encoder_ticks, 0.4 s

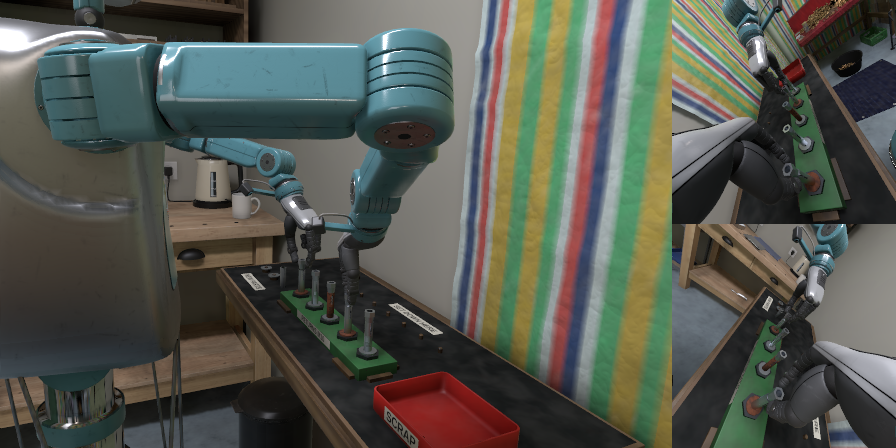R joints 101 35 -121 107 86 -26 0, 433 -66 117, 1 -1 -100, 31 95 -1, 11, tips 15 28 124, 15 66 125, 7 42 71. L joints 77 55 -91 110 85 -43 -16, 432 160 115, 0 0 -100, -38 92 0, 13, tips 15 -27 124, 15 -66 126, 7 -43 71. Torso joints 381. Base. Camera 37 -815 422, 43 88 -21, 90 -43 4
3192,2442,671,3265,3031,1754,2043,11,15,28,124,15,66,125,7,42,71,2921,2678,1012,3302,3012,1557,1867,13,15,-27,124,15,-66,126,7,-43,71,381,0,0,2048

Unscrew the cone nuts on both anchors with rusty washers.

3120,2468,755,3363,2609,1581,2628,12,15,29,124,15,66,125,6,43,74,2909,2616,1058,3170,3254,1414,1431,12,15,-28,124,15,-66,126,6,-43,74,381,0,0,2048
